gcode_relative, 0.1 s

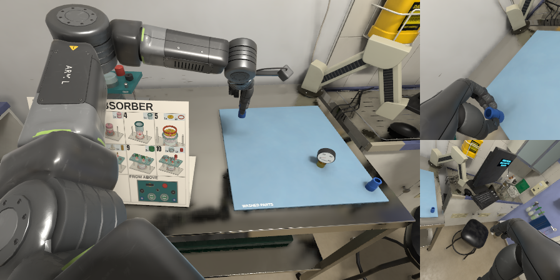R 366 -388 483, 0 0 -100, 100 0 0, 96, tips 15 -12 123, 21 106 124, 4 106 125, -13 107 122, -28 104 102. L 518 318 170, 1 0 -100, -88 -47 -1, 15, tips 15 -31 125, 23 -60 125, 6 -62 126, -10 -43 56, -22 -42 51. Base. Head 41 45. Camera 53 53 549, 53 47 -71, 66 -75 0

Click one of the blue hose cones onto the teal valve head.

T2 G91 G1 X-9.1 Y21.2 Z0.4 A-0.2 B-0.1 C1.7 S0.0
